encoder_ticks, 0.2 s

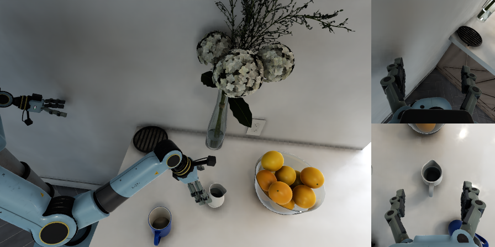R joints 22 34 83 16 -78 -149, 563 -544 152, 44 -32 -84, -59 -81 0, 104. L joints -49 -10 141 23 -40 -22, 288 173 145, 82 -21 -54, -11 -97 21, 104. Torso joints 647. Camera 284 -757 819, 45 53 -72, 78 -62 3
2295,2436,2998,2226,1158,358,104,1492,1931,3653,2308,1590,1802,104,647

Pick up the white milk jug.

2320,2410,2918,2204,1213,333,100,1493,1931,3653,2307,1588,1803,104,647
